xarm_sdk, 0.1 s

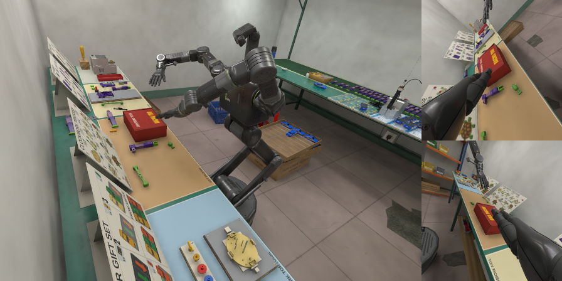R 295 -526 142, 4 39 -92, 62 71 33, 29, tips 56 104 74, 27 143 97, 4 154 102, -17 145 98, -40 123 85. L 455 30 155, 16 0 -99, -16 99 -3, 28, tips 55 -104 74, 26 -141 101, 4 -153 102, -18 -145 97, -40 -123 85. Base. Camera 847 877 720, -50 -68 -54, -84 52 12
right.set_servo_cartesian([294.7, -525.6, 142.4, 160.4, -12.1, 143.4])
right.set_gripper_position(259)
right.move_thumb(55.7, 104.1, 74.2)
right.move_index(27.2, 143.0, 97.3)
right.move_middle(4.3, 153.5, 101.6)
right.move_ring(-17.3, 144.7, 97.6)
right.move_little(-40.1, 123.2, 84.7)
left.set_servo_cartesian([455.0, 30.4, 155.5, -178.5, 9.2, -170.5])
left.set_gripper_position(248)
left.move_thumb(55.2, -104.0, 74.1)
left.move_index(26.2, -140.5, 100.7)
left.move_middle(4.3, -153.4, 102.2)
left.move_ring(-17.7, -144.6, 97.5)
left.move_little(-40.2, -122.8, 84.9)
base.move(0.0, 0.0, 0.0)

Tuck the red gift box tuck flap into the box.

finish()
